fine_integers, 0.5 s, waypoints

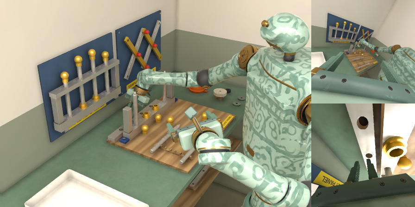R 533 -533 68, 46 14 -88, -67 71 -24, 22. L 483 203 470, -4 -98 -19, -98 0 20, 110. Base. Camera 806 1083 1057, -21 -84 -49, -97 25 0
53279,-53342,6849,-10403,24319,-786,2175,48318,20273,46972,14214,-12042,9487,11000,0,0,0

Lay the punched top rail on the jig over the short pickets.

53509,-53616,4782,-10413,24315,-814,2175,48333,20267,46937,14233,-12052,9486,11000,1,-17,14
